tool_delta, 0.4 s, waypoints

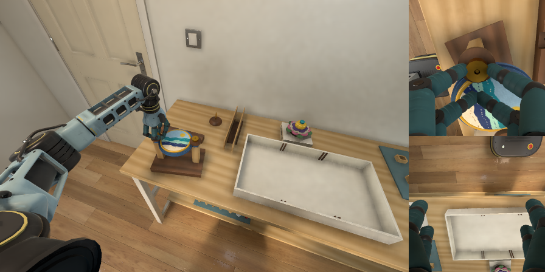R 425 310 35, 0 100 0, -94 0 34, 112, tips 19 -66 131, 19 66 131, -19 66 131, -19 -66 131. L -185 502 491, 0 100 0, 48 0 88, 19, tips 19 18 130, 19 -18 131, -19 -5 126, -19 5 126. Base. Head 20 46. Camera 680, 0 72 70, 100 0 0

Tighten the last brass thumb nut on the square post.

R500500500500500500500 L504487499500500586485t500477489i500535480m500520487r500480487 B500500500 E500500
